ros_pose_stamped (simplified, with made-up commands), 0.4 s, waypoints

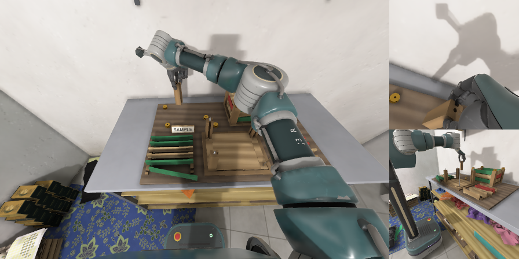R 699 52 1007, 0 0 -100, 95 -30 0, 25, tips 15 26 124, 24 66 125, 6 66 125, -10 40 58, -21 40 53. Base. Camera 131 -26 1357, 63 0 -78, -2 -100 -2
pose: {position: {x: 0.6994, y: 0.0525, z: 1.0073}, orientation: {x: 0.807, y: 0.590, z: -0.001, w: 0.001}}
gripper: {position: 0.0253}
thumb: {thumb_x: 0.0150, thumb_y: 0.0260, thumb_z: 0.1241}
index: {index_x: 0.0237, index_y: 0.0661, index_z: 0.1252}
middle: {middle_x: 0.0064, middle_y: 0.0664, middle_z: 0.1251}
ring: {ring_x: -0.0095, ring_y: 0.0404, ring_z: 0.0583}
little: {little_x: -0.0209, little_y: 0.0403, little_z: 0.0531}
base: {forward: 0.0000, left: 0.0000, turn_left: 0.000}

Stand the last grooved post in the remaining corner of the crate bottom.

pose: {position: {x: 0.6413, y: -0.0101, z: 1.0528}, orientation: {x: 0.693, y: 0.721, z: -0.002, w: 0.000}}
gripper: {position: 0.0104}
thumb: {thumb_x: 0.0160, thumb_y: 0.0394, thumb_z: 0.1207}
index: {index_x: 0.0227, index_y: 0.0586, index_z: 0.1233}
middle: {middle_x: 0.0061, middle_y: 0.0598, middle_z: 0.1230}
ring: {ring_x: -0.0101, ring_y: 0.0414, ring_z: 0.0569}
little: {little_x: -0.0211, little_y: 0.0414, little_z: 0.0512}
base: {forward: 0.0000, left: 0.0001, turn_left: 0.000}
